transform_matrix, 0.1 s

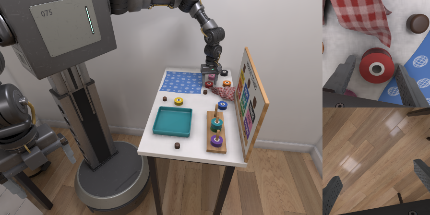R 485 -315 1048, 0 0 -100, 0 100 0, 110. L 381 611 805, 1 0 -100, -71 -71 0, 61. Base. Camera 878 -301 1451, -55 54 -63, 73 68 -6
right matrix: -1.000 0.000 -0.001 0.485 0.000 1.000 0.000 -0.315 0.001 0.000 -1.000 1.048; gripper: 0.110
left matrix: 0.707 -0.707 0.005 0.381 -0.707 -0.707 -0.004 0.611 0.006 -0.001 -1.000 0.805; gripper: 0.061
base: 0.000 0.000 0.000

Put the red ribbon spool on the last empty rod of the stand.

right matrix: -1.000 0.000 0.000 0.484 0.000 1.000 0.000 -0.315 0.000 0.000 -1.000 1.048
left matrix: 0.707 -0.707 0.008 0.381 -0.707 -0.707 -0.003 0.610 0.008 -0.004 -1.000 0.797
